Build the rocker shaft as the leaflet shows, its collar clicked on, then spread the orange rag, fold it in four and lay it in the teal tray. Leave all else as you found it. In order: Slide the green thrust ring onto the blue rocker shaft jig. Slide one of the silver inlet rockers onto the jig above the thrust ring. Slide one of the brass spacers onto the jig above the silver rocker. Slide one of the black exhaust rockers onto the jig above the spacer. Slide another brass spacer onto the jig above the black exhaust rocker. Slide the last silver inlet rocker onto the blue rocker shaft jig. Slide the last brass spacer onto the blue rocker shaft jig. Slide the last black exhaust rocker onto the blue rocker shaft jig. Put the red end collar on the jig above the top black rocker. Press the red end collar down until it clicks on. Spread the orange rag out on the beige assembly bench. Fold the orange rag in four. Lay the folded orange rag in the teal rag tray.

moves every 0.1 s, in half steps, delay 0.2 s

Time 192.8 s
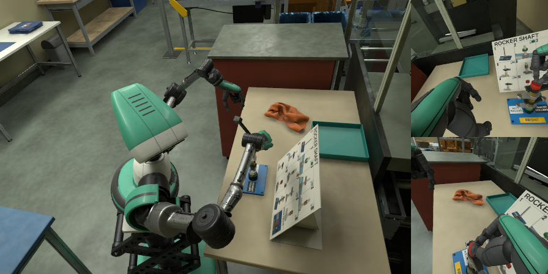C541 R526706473471586541581499559000t519541624i519550626m506544565r490541558l479541553e486674361 L512692518504594467400501490027t516483624i515424625m507456574r490460566l479461560e437701578

Rm500501499
Rr499501499l500500499
Rr499501499
hold
R499496502t499511495i500487494
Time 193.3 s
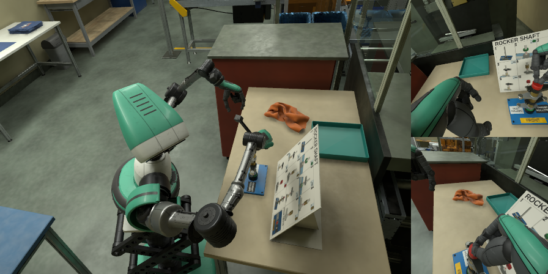C541 R527706474470586541581500559000t517541624i519550625m506545563r490542556l478542551e486675362 L512692519504594466400500490027t516483624i515424625m507456574r490460566l479461560e438701578

R497472503497500500500t498499498i499499499m500499504r500499502l500500502
R499454489t499483500i498521502m500498508r500498506l501498507
R497460453497500497500t499476500i498526501m500500506r500498509l501498505e479494472
R495476421495500496500t500480501i499523500m500501504e466502449 L498500499
R496486404494498495500m500501503r500500504l500500502e461514437
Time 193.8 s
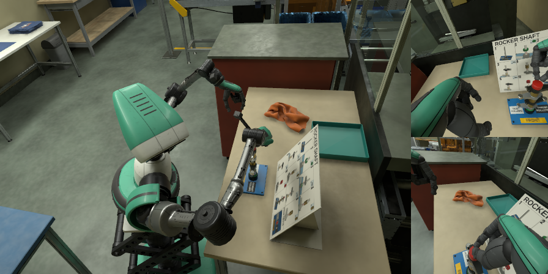C541 R526701473470587540581501559000t515536623i516555626m506543567r490541559l478541553e485673362 L513692519504594466400500490027t516483624i515424625m507456574r490460566l479461560e438701578

R496488397494498495500e461524437
R496488397493500497500m500499503e458526440
R495486398493500497500l501500502e456524446
R495486398493498497500t500501500i500499500e457524452
R496486397493498497500e458528456
